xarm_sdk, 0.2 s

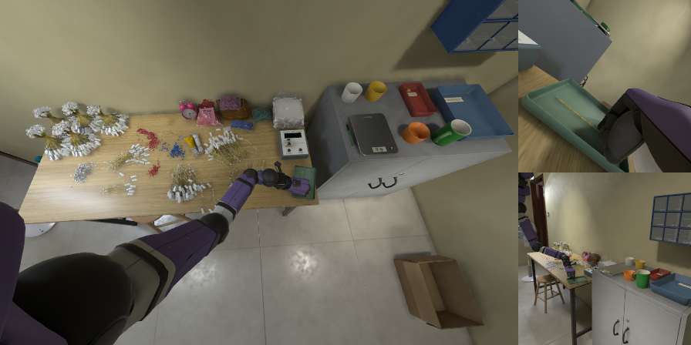R 440 277 13, 32 -5 -95, 93 -17 33, 0, tips 22 45 80, 18 50 119, 6 37 87, -9 32 78, -19 32 70. Base. Camera 205 56 843, 3 36 -93, 100 -8 0
arm.set_servo_cartesian([440.1, 276.8, 12.5, 161.0, -0.6, 79.9])
arm.set_gripper_position(0)
arm.move_thumb(21.6, 45.2, 79.7)
arm.move_index(17.7, 49.5, 119.1)
arm.move_middle(6.3, 36.7, 87.0)
arm.move_ring(-8.6, 31.8, 78.4)
arm.move_little(-19.2, 32.4, 70.4)
base.move(0.0, 0.0, 0.0)

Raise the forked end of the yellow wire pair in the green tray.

arm.set_servo_cartesian([440.1, 278.9, 11.4, 161.1, -0.6, 80.0])
arm.move_thumb(21.2, 45.9, 80.4)
arm.move_index(17.8, 48.9, 119.0)
arm.move_middle(6.5, 36.4, 86.4)
arm.move_ring(-8.6, 31.7, 78.3)
arm.move_little(-19.4, 32.2, 70.5)
